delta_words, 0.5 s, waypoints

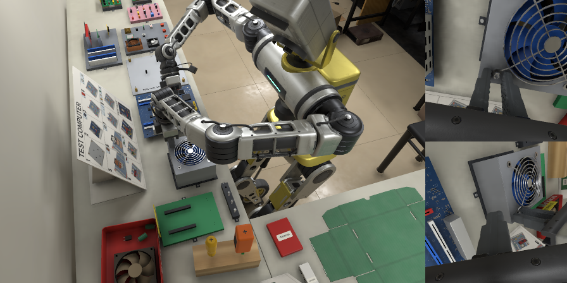R -129 852 792, 20 71 -68, 20 -71 -68, 0. L -152 891 675, 0 100 -3, 29 -3 -96, 16. Base. Camera 996, 0 80 60, 100 1 0

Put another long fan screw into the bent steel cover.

R right 0 L right 133 up 16 near 106 tipaway 1 B500500500
